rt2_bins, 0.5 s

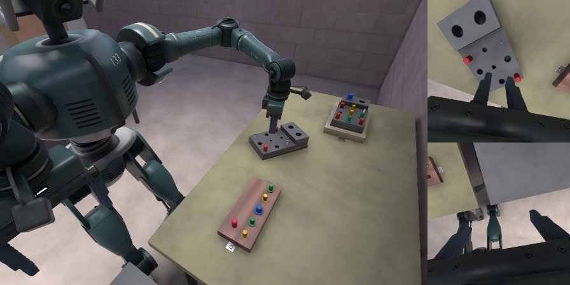R 339 -242 276, 0 0 -100, 0 -100 0, 110. L 435 378 103, 0 1 -100, 21 -98 -1, 27. Base. Camera 625 -264 582, -44 63 -64, 84 54 -5

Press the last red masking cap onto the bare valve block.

0 128 128 128 128 128 128 0 139 37 126 128 128 128 193 128 128 128
